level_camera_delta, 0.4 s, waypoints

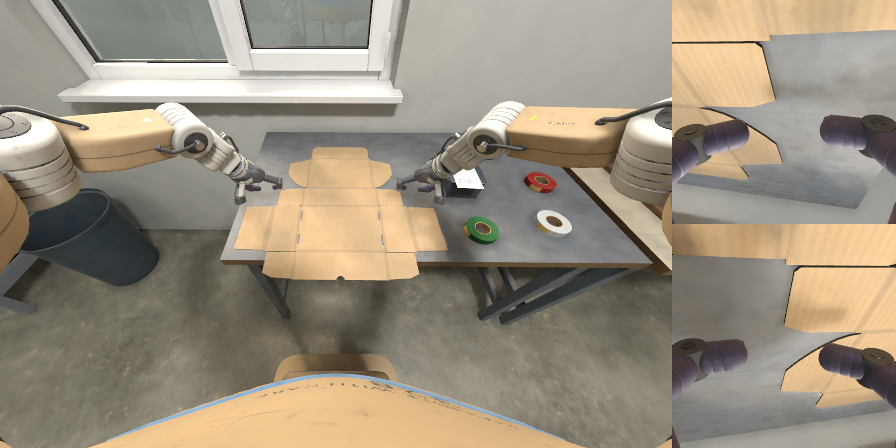R 231 482 508, -21 89 42, -98 -19 -8, 40, tips 0 -29 130, 0 28 131. L -211 483 512, 21 88 43, -98 18 10, 40, tips 0 29 130, 0 -28 130. Base. Head 0 52. Camera 536, 0 79 61, 100 0 0

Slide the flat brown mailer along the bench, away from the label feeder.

R504546495500500499501t500500500i500500500 L504545496501500500501t500500500i500499500 B500500500 E500499
